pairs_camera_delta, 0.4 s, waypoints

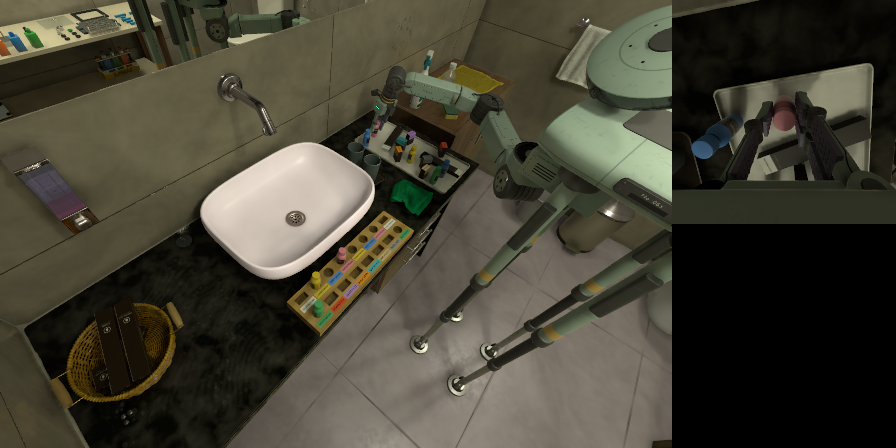R 182 -445 1396, -20 47 86, 78 -46 43, 27. Base. Camera 864, 7 -62 -78

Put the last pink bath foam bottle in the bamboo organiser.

position x=+1 y=-9 z=-11 rotation rx=+0.1 ry=+0.0 rz=+0.0 grip=-5 | base forward=+0 left=+0 turn_left=+0.0
